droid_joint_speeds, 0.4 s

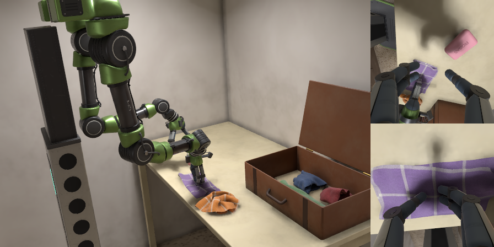R joints -20 0 83 39 -70 104, 438 -21 19, 0 0 -100, -6 -100 0, 23, tips 0 -20 146, 12 20 147, -12 20 147. L joints -1 -12 112 4 -60 -163, 458 174 123, 1 -26 -97, 98 20 -4, 50, tips 0 34 146, 12 -33 147, -12 -33 147. Torso joints 731. Base. Camera -218 -1438 815, 38 87 -31, 90 -43 -9

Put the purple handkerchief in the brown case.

[0.00, 0.00, 0.00, 0.00, 0.00, 0.00, 0.96, 0.000, 0.018, 0.000, 0.000, -0.017, 0.000, 0.000, -0.018, 0.000, 0.00, 0.00, 0.00, 0.00, 0.00, 0.00, 0.60, 0.000, 0.000, 0.000, 0.000, 0.000, 0.000, 0.000, 0.000, 0.000, 0.000, 0.000, 0.000, 0.000]
